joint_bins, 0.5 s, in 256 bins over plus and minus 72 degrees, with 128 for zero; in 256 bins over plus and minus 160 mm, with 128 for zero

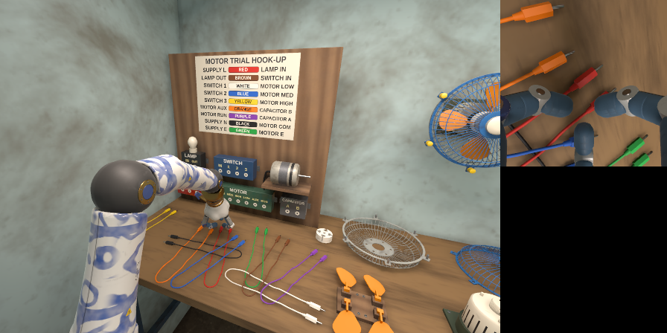R joints -7 14 -2 102 8 39 43, 584 69 50, 42 12 -90, 68 -70 22, 22, tips 0 -19 133, 16 10 133, -16 10 133. Torso joints 327. Base. Camera -66 -306 547, 88 35 -33, 37 -93 2

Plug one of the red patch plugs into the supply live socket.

136 130 136 144 145 99 109 39 128 128 128 128 128 128 128 128 128 128 128 128 128
